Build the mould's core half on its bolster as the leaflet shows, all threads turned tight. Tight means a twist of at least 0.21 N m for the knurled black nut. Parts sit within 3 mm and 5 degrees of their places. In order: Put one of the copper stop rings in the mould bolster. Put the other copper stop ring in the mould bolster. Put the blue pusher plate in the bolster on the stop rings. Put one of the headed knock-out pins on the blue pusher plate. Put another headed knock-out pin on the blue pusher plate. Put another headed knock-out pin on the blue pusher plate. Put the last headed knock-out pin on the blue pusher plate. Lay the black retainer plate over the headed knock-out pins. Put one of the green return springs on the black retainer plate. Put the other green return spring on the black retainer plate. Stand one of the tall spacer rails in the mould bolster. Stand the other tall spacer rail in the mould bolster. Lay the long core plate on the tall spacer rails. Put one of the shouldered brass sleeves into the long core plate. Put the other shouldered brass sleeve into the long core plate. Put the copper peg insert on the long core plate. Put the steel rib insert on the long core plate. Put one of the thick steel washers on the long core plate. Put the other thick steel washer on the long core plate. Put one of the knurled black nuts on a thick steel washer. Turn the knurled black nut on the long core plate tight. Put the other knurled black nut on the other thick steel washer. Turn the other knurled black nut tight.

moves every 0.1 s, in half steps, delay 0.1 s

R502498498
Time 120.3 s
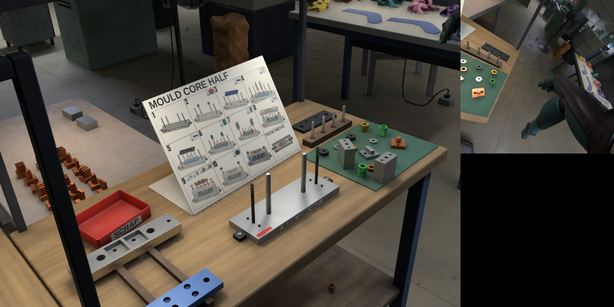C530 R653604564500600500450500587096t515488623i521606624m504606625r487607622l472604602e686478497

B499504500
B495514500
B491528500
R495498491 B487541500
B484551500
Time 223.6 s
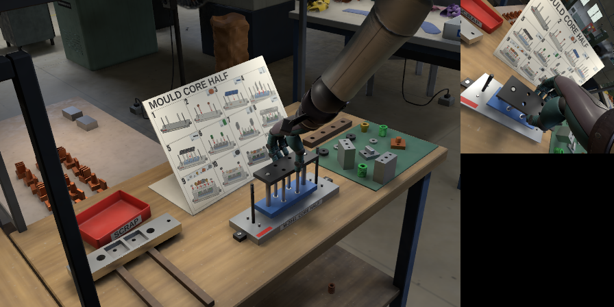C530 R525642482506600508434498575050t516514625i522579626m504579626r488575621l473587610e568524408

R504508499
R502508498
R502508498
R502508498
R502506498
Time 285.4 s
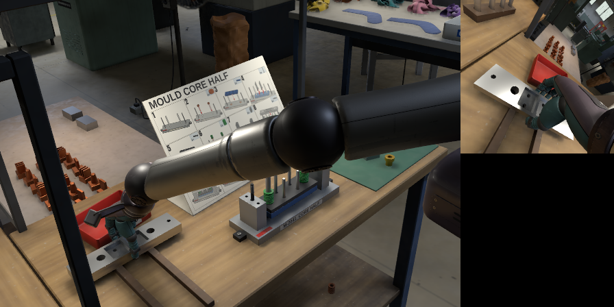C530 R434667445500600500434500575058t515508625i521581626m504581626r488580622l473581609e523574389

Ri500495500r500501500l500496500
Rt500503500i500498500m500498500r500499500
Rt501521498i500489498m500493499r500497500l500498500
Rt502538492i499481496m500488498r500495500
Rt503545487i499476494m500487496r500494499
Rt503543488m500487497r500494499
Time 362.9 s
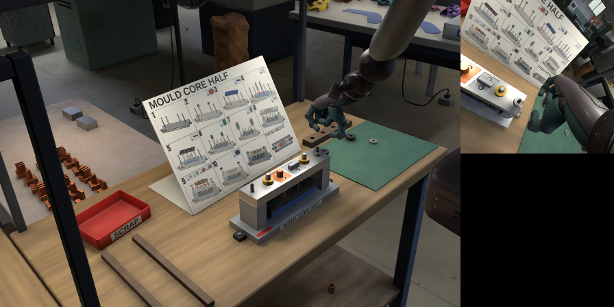C530 R556637511500600500434500575021t517522606i517572608m506543574r490540566l478540559e604508460

R606486615
R608500616500502502500
R608510614500504502500
R606522611
R601538609
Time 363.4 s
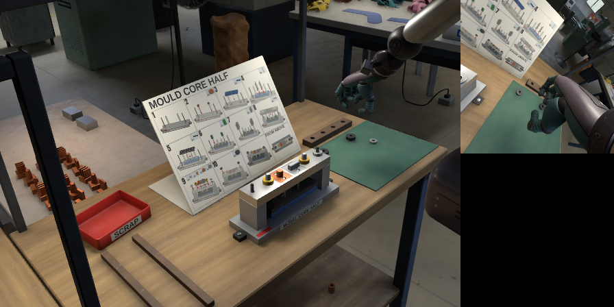C530 R579637536500600500436500577021t517522606i517572608m506543574r490540566l479539560e640526465

R594560601500502500500
R585584590
R568604573502502500500
R549622550502502500500
R530618529
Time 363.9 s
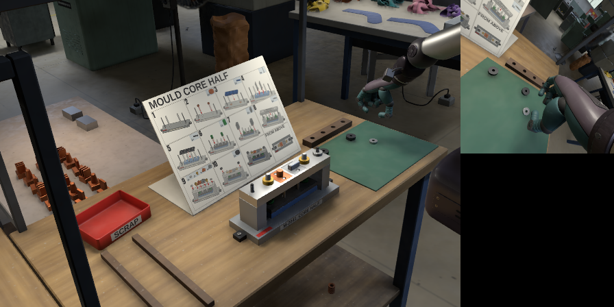C530 R597656555500600499437500577021t517522606i517572608m506543574r490540566l479539560e650558468

R512594512
R503558505
R498526500
hold
hold
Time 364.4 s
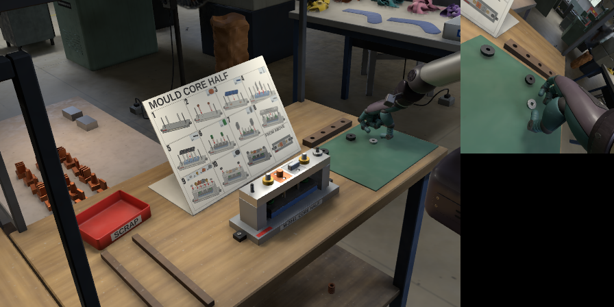C530 R599669557500600500437500578021t517522606i517572608m506543574r490540566l479539560e648570469

hold
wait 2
R497496495
hold
hold
R498498498
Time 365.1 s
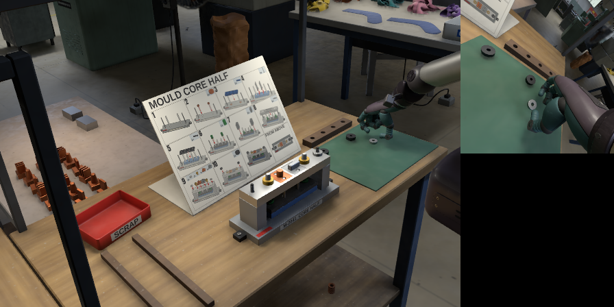C530 R599669557500600500437500578021t517522606i517572608m506543574r490540566l479539560e648570469

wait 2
R498504498
R498512498
R498522500
R500530500
R500526498
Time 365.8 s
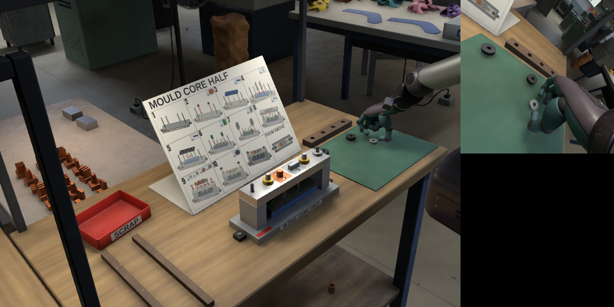C530 R598673557500600500437500578021t517522606i517572608m506543574r490540566l479539560e647573469

R500520498
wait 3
Ri500501500
hold
R499500496
hold
hold
R500500498t500505500i500496500
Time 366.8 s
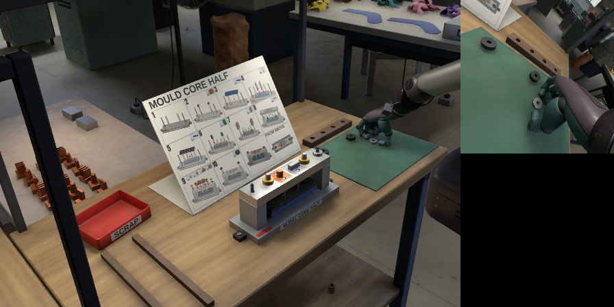C530 R598675557500600500437500578021t517522606i517572607m506543574r490540566l479539560e646575469

hold
Ri500495500
Rt501502500i501496501
R501500496i501496501
Rt500501500i500496500
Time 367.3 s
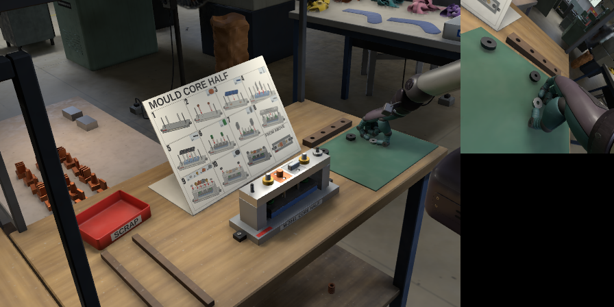C530 R598675557500600500437500578014t517527606i518567608m506543574r490540566l479539560e646576469

Rt500503500i500495500
Rt500503500i500495500
Ri500500501
Rt500501499i500499499m500500499r500500499l500500499
Rt500503498i501496498m500500497r500500497l500500498
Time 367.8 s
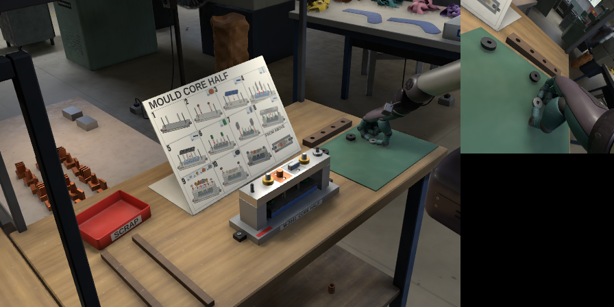C530 R598675557500600500437500578011t517529607i518565608m506543574r490540566l479539560e646576469

Rt500505498i501494498l501500497
R498498498m500500497r500500497
R498484498t501505498i501494498m500500497r500500497l501501497
R499466496i501494498m500500497r500500497
R493426491t501506498i501493498m500500497r500500497l500500498
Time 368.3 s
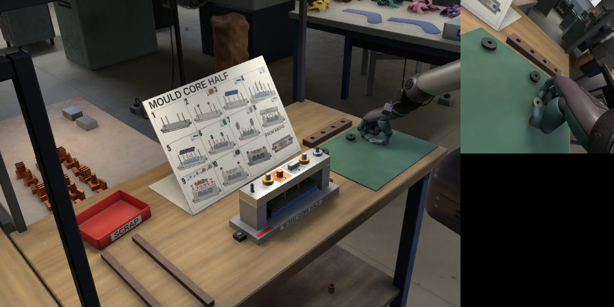C530 R598674557500600500437500578009t518530606i518564607m506543569r490540561l479540555e646574469

R485394481500498500500m500500497r500500497l500500498e520404499
R467372465500496500500e519378493
R450372446500494500500m500500497r500501497l500501498
R428382426500492500500
R416400412500490500500t499505498i501493497m500500497l500501498
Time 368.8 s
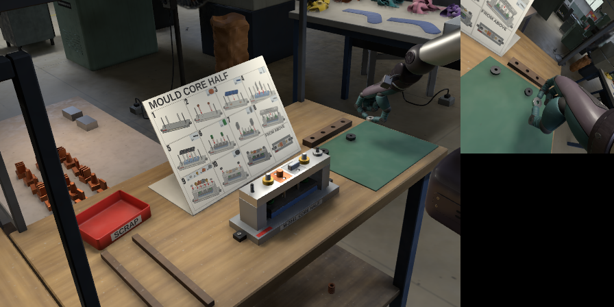C530 R590649549500600500435500576009t518530606i518563608m506544565r491541558l479540553e649547468

R406422401500488500500
R399438393498488500500m500501498r499501499l500501499
R395452391498488500500
R392462388498486500500
R392474386500486500500m500501500r500502499
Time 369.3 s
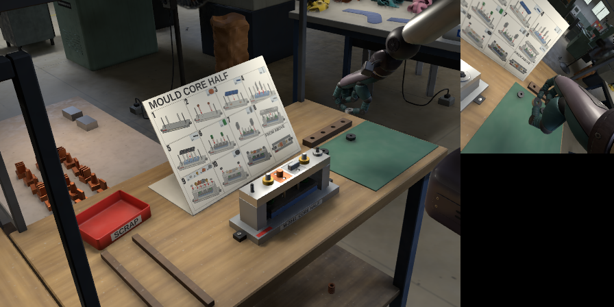C530 R568635527500600500428500569009t518530606i518563608m506544563r490542556l478541551e634521465

R392482384500486500500
R390488386500488500500
R390492386498488500500
R390494386498486500500
R392496386500486500500
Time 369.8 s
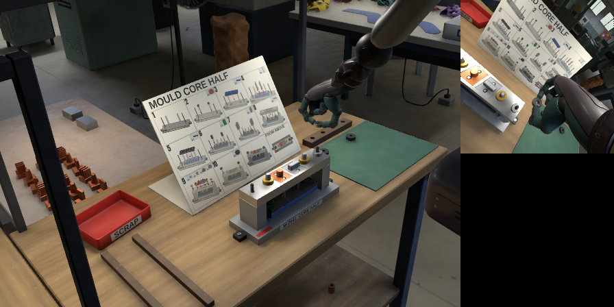C530 R543633502500600500421500562010t518530606i518563608m506545563r490543556l478541551e605507459

R392500386500486500500
R392502386500488500500
R392508384500488500500
R392512386500488500500
R397524391500486500500
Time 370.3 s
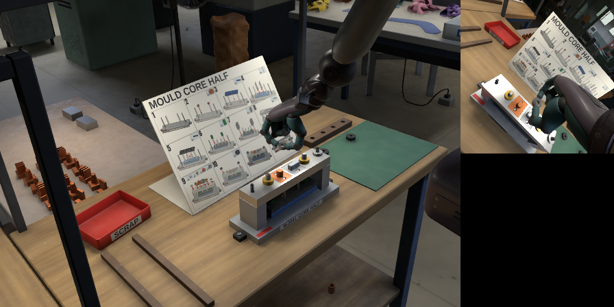C530 R518634478500600500416500554010t518530606i518563608m506545563r490543556l478541551e575502445

R406534401500488502500
R436542429500492500500
R466540460500496500500
R490528486
hold
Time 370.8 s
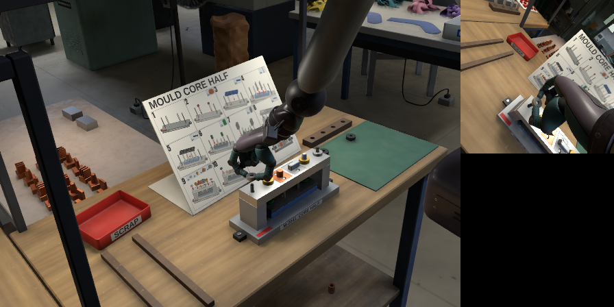C530 R504642464501600500413501549010t518530606i518563608m506545563r490543556l478541551e559508438

R502502498
hold
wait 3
R506498501
hold
hold
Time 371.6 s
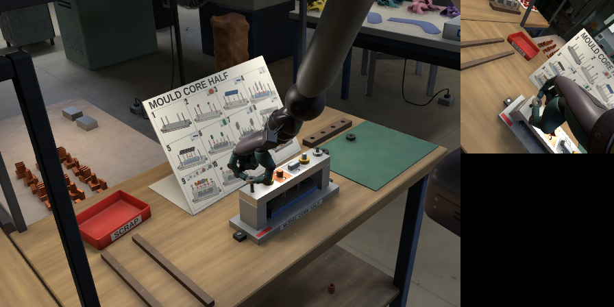C530 R504642464500600500413500549010t518530606i518563608m506545563r490543556l478541551e558509438

hold
Ri501493496
R502498500504500501500
R502500500506498499500
R502504498506498499500
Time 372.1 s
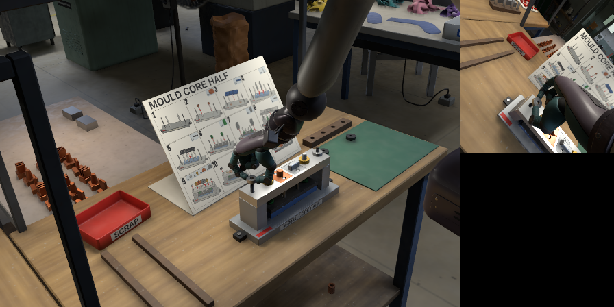C530 R504642464500600501413500549010t518530606i518563608m506545563r490543556l478541551e557509437

R504508499504500499500
R504510501
R504510501
R502510500
R502510498
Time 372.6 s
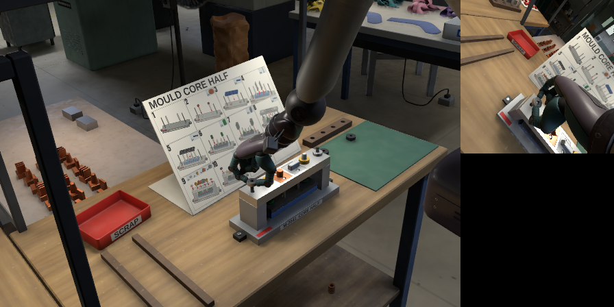C530 R504645464501600503413499549010t518530606i518563608m506545563r490543556l478541551e555510436

R502512498
R502512498
R502512500
R502510500
R502510500
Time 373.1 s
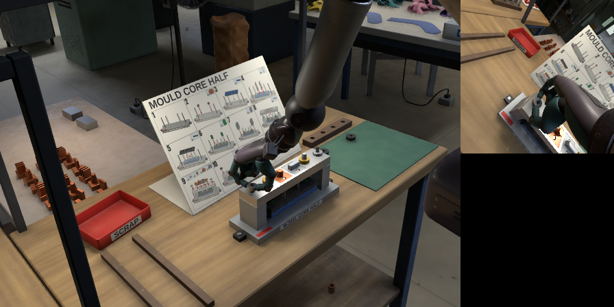C530 R504648464501600503413500549010t518530606i518563608m506545563r490543556l478541551e553513436

R502510500
hold
R504502499
hold
hold
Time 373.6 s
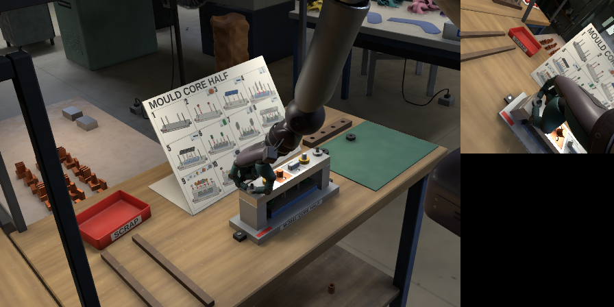C530 R505649464501600503413499549010t518530606i518563608m506545563r490543556l478541551e553514437

hold
Rt499503499i501494497
Rt500501500i501498499
Rt500499500i500501500
Rt500496501i500503500
Rt499495500i499505500
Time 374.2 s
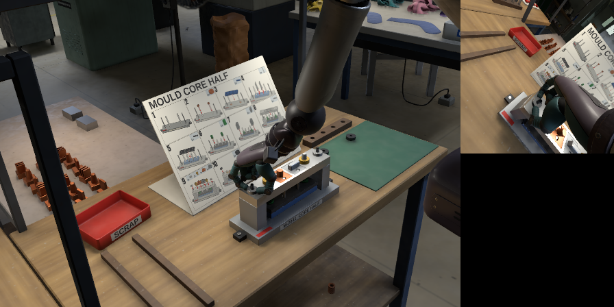C530 R505649464501600503413499549012t518528607i518565608m506545563r490543556l478541551e553514437

Rt499491500i499508499m500499505r500498504l500499502
Rt499495500i499506500m500499506r500499503l500498505
Rt500498500m500500506r500498507l500499504
Rt500501499m500500506r500499504
Rm500499505l501499503
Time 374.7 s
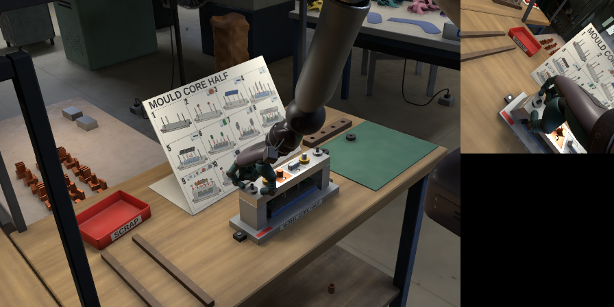C530 R505649464501600503413499549022t517522607i517572608m506544570r490541562l478540555e553514437

R502496500m500499504r500500502
R502486500r500500502l501499503
R502478498m500500501r500500502
R502480498r500500502l500500502
hold
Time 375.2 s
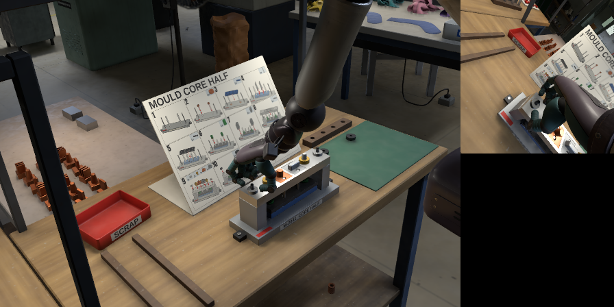C530 R505647464501600503413499549021t517522606i517572608m506543574r490541565l479539559e554512436

Rr500499501
hold
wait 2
Rt500498504i500503505m500500504
Rt501489514i501514515m499505523
Rt501477517i503525516m499528544
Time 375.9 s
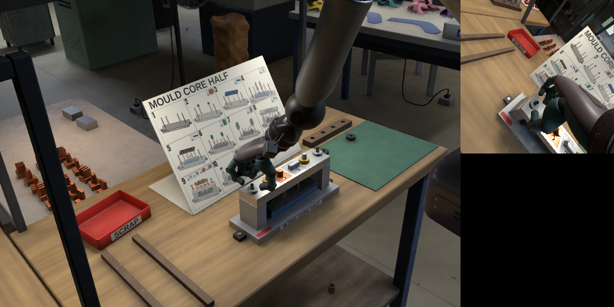C530 R504646464501600503413499549026t517519611i516577615m506543580r490540566l479539560e554512436

Rt501470513i504527510m500552545
Rt498476505i505516503m501553528
Ri505505501m502539509
Rt498495499i503503500m501522501
Ri502503499
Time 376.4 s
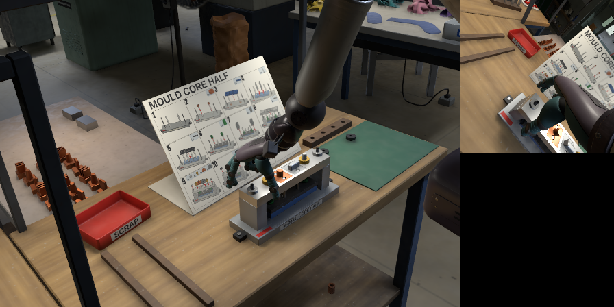C530 R504647464501600503413500549096t516489623i523603625m506604626r490540566l479539560e554512436

hold
R504494499t499510501i500495500m500494500
R504480501t499511501i500489500m500488500
R507462505500498500500t500514501i500490500m500488500
R519436523500494500500t500512500m500488500
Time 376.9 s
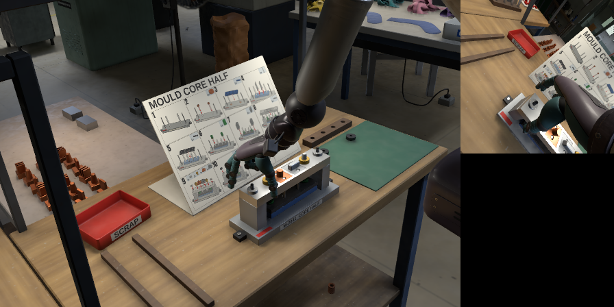C530 R505644465501600503412499548081t515499624i523593626m506596625r490540566l479539560e556509436

R534420544500490500500t500512500i500492499m500488500
R548430568498484502500t500512500i500489500m500488500e623464571
R560456584498480502500t500512500i500489500m500488500e646496603
R565480593498478500500t500510500i500488500m500488500e667532623
R566492595498478500500t500501500i500499500m500499500
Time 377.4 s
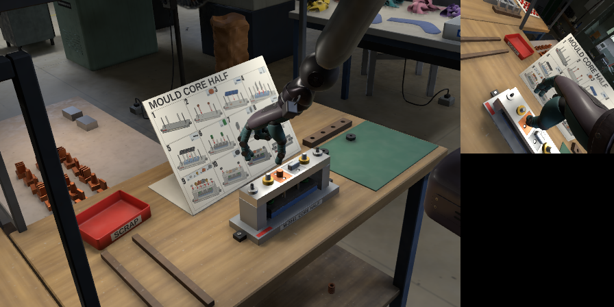C530 R514632478501600502407500537047t515517625i523580626m506578625r490540566l479539560e582504451

R568496597500478502500t500505499i500497499m500497499r500501499l500501498
R573498606500476502500t500498500i500499500m500499500r500500501l501500500e715628604
R577500615500474502500t500504500i500495500m500495500r500500499l500500499e705652578
R581504620498474502500t500501500r500500501l500500501e676664551
R583510620498474502500t500504500i500499500m500499500
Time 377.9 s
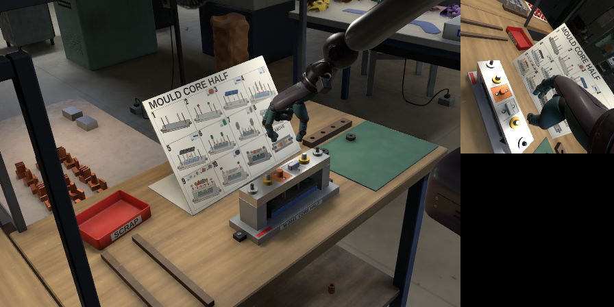C530 R530632502501600502402500519040t515520624i523575625m506574625r490540565l479539559e626531471

R581518616498474502500t500509498i500497499m500497499r500500498l500500499
R580526613500472502500t500502500i500498500m500499500r499500500l501500500
R576536611500472502500t500498500i500499500
R573546606500474500500t500495501m500501501r500500501l500500501
R568562599500476500500m500501500
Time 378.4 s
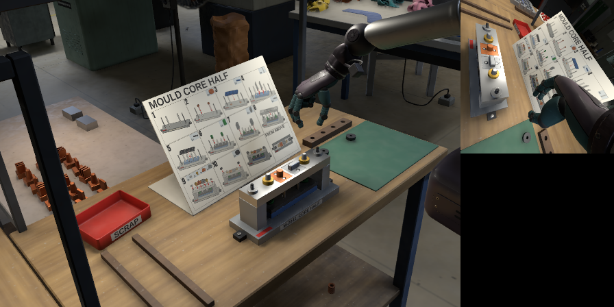C530 R548639528499600501400499499037t515522624i523573625m506573625r490540566l479539559e637559474

R561578588500478498500
R548596570500482498500
R533600548500488498500
R518584525
R509558509
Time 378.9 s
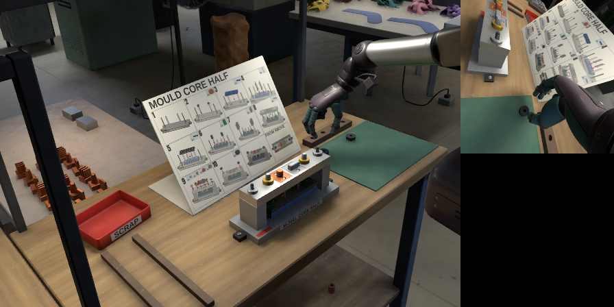C530 R558658542500600499401499487038t515520624i523573625m506574625r490540566l478539560e623577476

R504528501
R502510498
hold
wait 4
R498498498
hold
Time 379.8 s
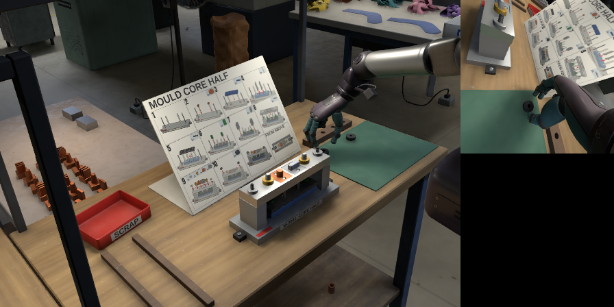C530 R559662542500600500401500487038t515520624i523573625m506574625r490540566l478539560e622580475

hold
R499498496
hold
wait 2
R502506498
R503514496
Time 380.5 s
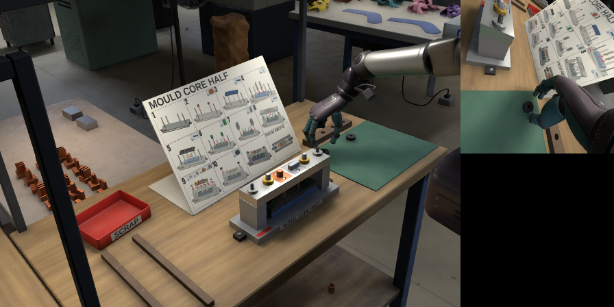C530 R558663542500600500401500487038t515520624i523573625m506574625r490540566l478539560e621580475

R501528496500498500500
R501534496
R500534498
R498524498
R500512498
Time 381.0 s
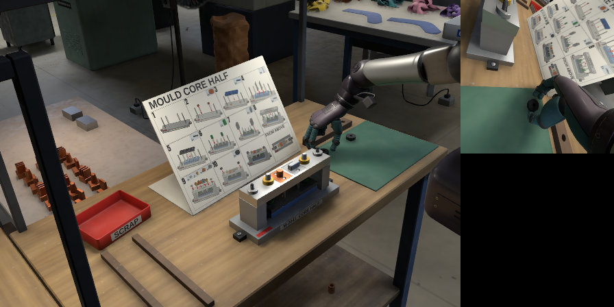C530 R558669542500600500401500486038t515520624i523573625m506574625r490540566l478539560e617584475

hold
hold
hold
Rt500505500i500496500m500495500
hold
Rt500505500i500496500
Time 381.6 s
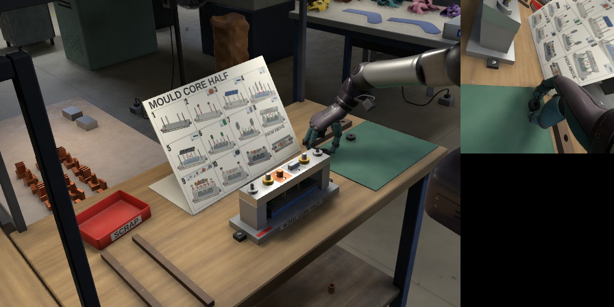C530 R558670542500600500401500486032t515524624i523570625m506570625r490540566l478539560e617585475

Rt500504500i500496500m500495500
Rt500504500i500496500m500495500
Rt500504500i500496500
Rt500499500i500495500m499500500
Rt500505499i500498500m500498499
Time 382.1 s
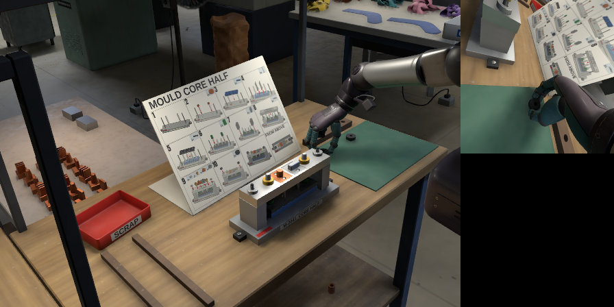C530 R558670542500600500401500486025t515526625i524566626m506566625r490540566l478539560e617585475

Rt501516495i499494498m500493497r500500498l501500498
Rt502521494i499493498m500491497r500500497
R500496498t502516496i499494498m500493498l501500497
R500484498t502516495i499492497m500492497r500500497l501500497
R501468496t501516495i499491497r500500497e518488501
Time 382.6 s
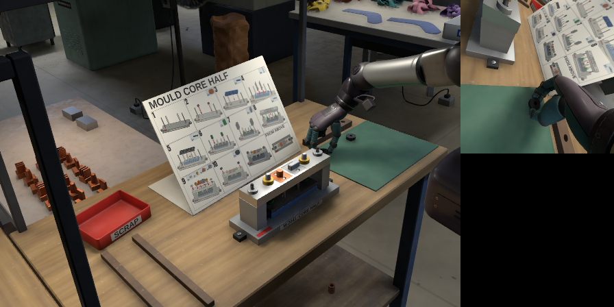C530 R558669542500600500401500486022t516529624i524566625m506565625r490540563l479539557e617584475

R499434492500496500500t501517495l501500498
R498402488500490500500m499491497r500500497l500500498
R494376475500476500500t501518494i499490497l500500498
R490368458500462502500t501520493i498489497m499490496r500501497l500500498
R484374435500438502500t502523492i498488496m500489495l500501498
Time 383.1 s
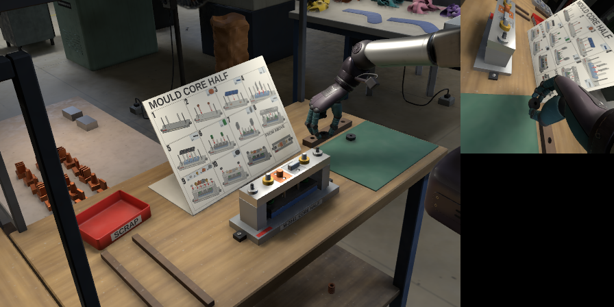C530 R557649539500600500404500474021t516529624i524566625m506564625r490540559l479539553e625572476

R479388416500418500500e485444508
R473416401500402500500r499501499e464462509
R470440392498394500500r499501499l500501499
R471464388498390500500
R470482390498390500500
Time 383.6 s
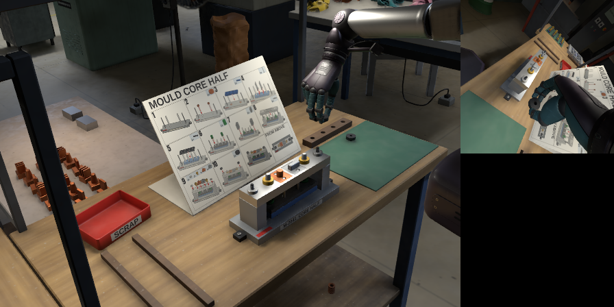C530 R551631518499600500444500417021t516529624i524566625m506564625r490542557l478541552e620562478

R472502394498396500500r500501499l500501499e441496505
R474520405498408500500
R484534435498436498500
R491538464498466498500
R498526488498488500500
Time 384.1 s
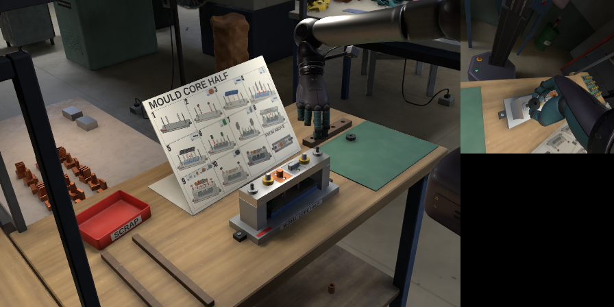C530 R546635501500600500501500400021t516529624i524566625m506564625r490542556l478542551e610562478

hold
hold
R502500498500500500500
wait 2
R500502498500500498500
R498504498
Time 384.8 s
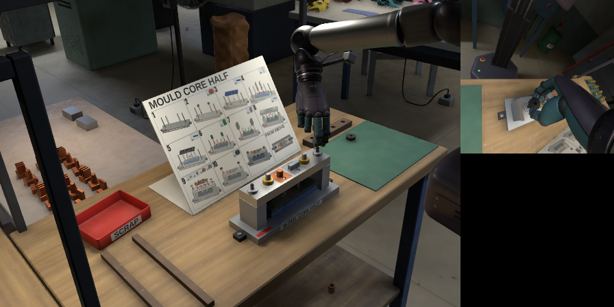C530 R546637501500600499503499400021t516529624i524566625m506564625r490542556l478542551e609563478

R499508496
R500510498
R502512498
R502512498
R500512498
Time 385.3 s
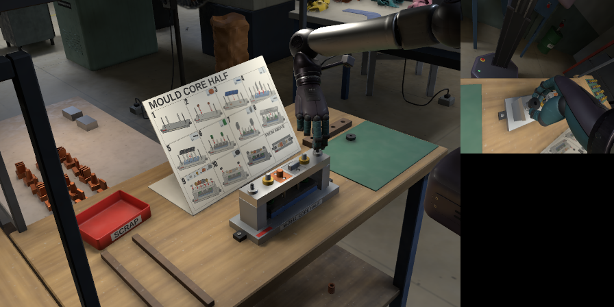C530 R546640501501600499503499400021t516529624i524565625m506564624r490542556l478542551e608564478

R500512498
hold
hold
hold
R502500498502512500500
R502502498504528501500
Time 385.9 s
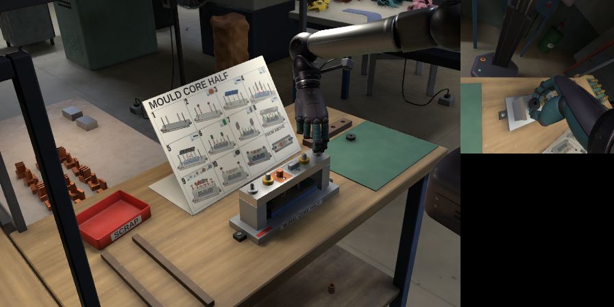C530 R546641501501600499502499400021t516529624i524565625m506564624r490542556l478542551e608565478

R504502499504564503500e571508499
R504502499502596502500
R504502499500620502500
R504502499500630502500
R504502499500632502500e624474472
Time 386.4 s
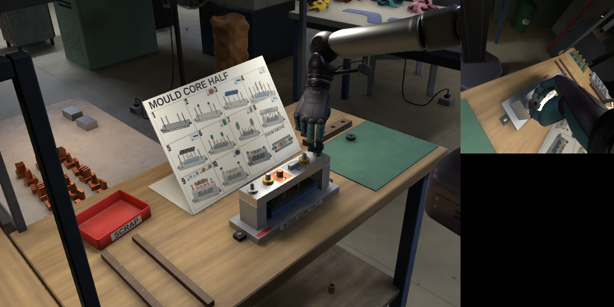C530 R546641501501600501446501416021t515529624i524565625m506564624r490542556l478542551e629563476

R504500499500632502500
R504502499500630502500
R503502496500626502500e536388475
R503502496502610502500
R503502494502594502500
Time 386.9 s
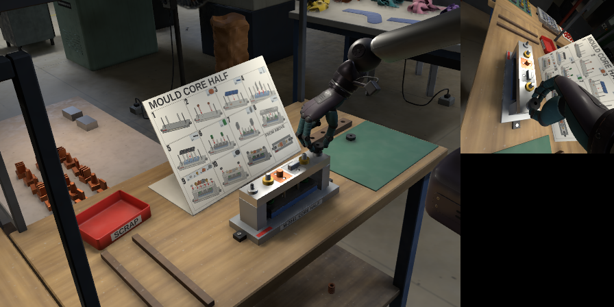C530 R546641501501600500400501498021t515529624i524565625m506564624r490542556l478542551e642545470

R501504494500580502500
R501504492498576502500
R503504494500576502500
R503502496502580500500e262394431
R503500496502582498500
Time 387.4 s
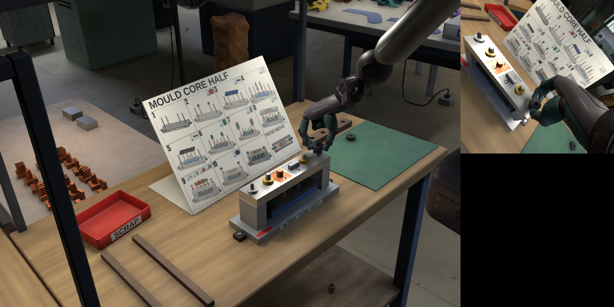C530 R546642500500600499417500556021t513529624i523565624m506564624r490542556l478542551e604512463

R504502499502590498500
R504502499500596498500
R505502497502596498500
R505502497502590498500
R505502497502584498500
